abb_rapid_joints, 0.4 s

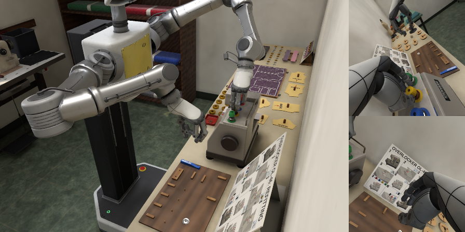R joints 64 88 -50 131 -109 74 -118, 495 -277 291, 0 0 -100, 100 1 0, 26, tips 15 30 134, 26 72 136, 6 71 135, -11 43 71. L joints 112 50 -122 101 -22 25 118, 569 6 272, 0 0 -100, -13 99 0, 16, tips 16 -34 134, 26 -67 137, 6 -64 136, -12 -47 60. Torso joints 710. Base. Camera 804 -996 894, -38 74 -55, 90 44 -4
T_ROB_R: MoveAbsJ [64.1,88.3,-49.6,130.5,-109.2,73.7,-117.6], vmax, fine, tool0;
T_ROB_R: g_MoveTo 25.5;
T_ROB_R: Set_thumb [15.2,29.8,134.1];
T_ROB_R: Set_index [26.0,71.8,135.5];
T_ROB_R: Set_middle [6.3,71.3,135.2];
T_ROB_R: Set_ring [-10.6,43.5,71.5];
T_ROB_L: MoveAbsJ [112.5,49.8,-122.5,100.8,-21.6,25.3,117.9], vmax, fine, tool0;
T_ROB_L: g_MoveTo 16.1;
T_ROB_L: Set_thumb [15.8,-33.5,133.9];
T_ROB_L: Set_index [26.1,-67.4,136.6];
T_ROB_L: Set_middle [6.1,-64.2,136.0];
T_ROB_L: Set_ring [-11.6,-46.9,60.0];
Set_torso [709.6];
Set_base [0.0,0.0,0.0];

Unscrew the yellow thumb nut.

T_ROB_R: Set_thumb [14.8,30.3,133.8];
T_ROB_R: Set_index [25.9,71.3,135.4];
T_ROB_R: Set_middle [6.3,71.2,135.2];
T_ROB_R: Set_ring [-10.6,43.2,70.8];
T_ROB_L: MoveAbsJ [112.5,49.8,-122.6,100.9,-21.7,25.3,118.0], vmax, fine, tool0;
T_ROB_L: g_MoveTo 25.2;
T_ROB_L: Set_thumb [14.8,-28.6,133.7];
T_ROB_L: Set_index [25.3,-73.2,135.2];
T_ROB_L: Set_middle [6.5,-71.2,134.7];
T_ROB_L: Set_ring [-11.6,-45.9,62.5];
Set_base [0.1,-0.1,0.0];
